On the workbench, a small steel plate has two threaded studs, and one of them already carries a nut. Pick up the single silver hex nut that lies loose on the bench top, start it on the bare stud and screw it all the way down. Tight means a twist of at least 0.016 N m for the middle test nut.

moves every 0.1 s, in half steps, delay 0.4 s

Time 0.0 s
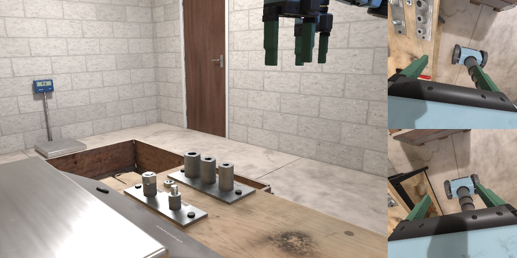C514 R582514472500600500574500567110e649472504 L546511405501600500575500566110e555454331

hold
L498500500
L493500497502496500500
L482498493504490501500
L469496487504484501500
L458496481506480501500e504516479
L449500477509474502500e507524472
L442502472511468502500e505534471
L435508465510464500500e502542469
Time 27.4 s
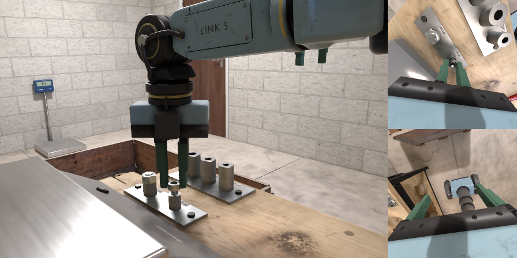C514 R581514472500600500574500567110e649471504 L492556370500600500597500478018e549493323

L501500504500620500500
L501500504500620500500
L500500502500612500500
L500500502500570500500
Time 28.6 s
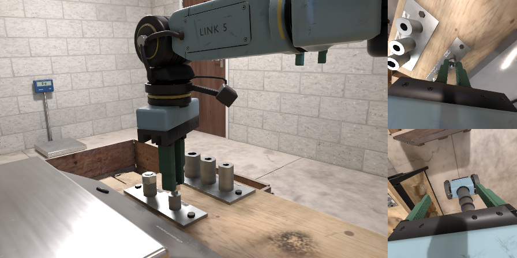C514 R582514472500600500575500567110e649471504 L492556370501600500460500408018e549494323

L500498500502380500500
L500498500502380500500
L500500500502380498500
L500502500502380498500
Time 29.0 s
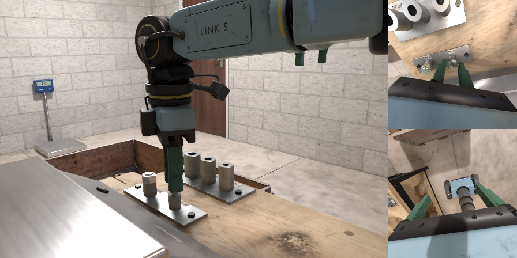C514 R582514472500600500575500567110e649471504 L492556370500600500533500405028e549493323

L500502500500380498500
L500500500500380498500
L500500500502378500500
L500500500502380500500
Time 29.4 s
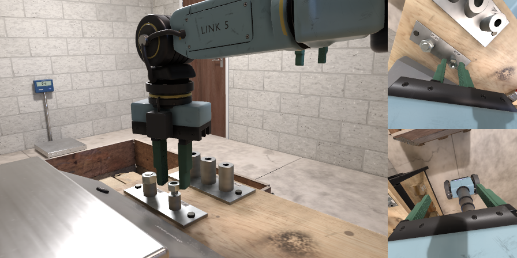C514 R582514472500600500574500567110e649471504 L492556371500600501594500467028e549493323

L502500500500380498500
L500500500500380498500
L500500500502380500500
L500500500502380500500
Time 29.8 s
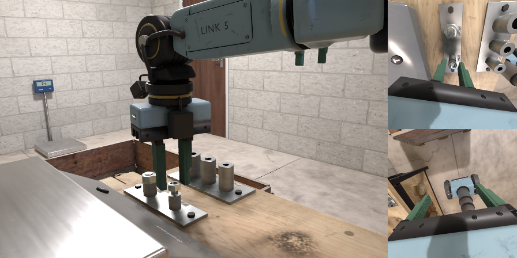C514 R581514472500600500574500567110e649471504 L492556370499600500584500553028e549493323

L500500500502380500500
L500500500502380500500
L500500500502380498500
L500500500502380498500
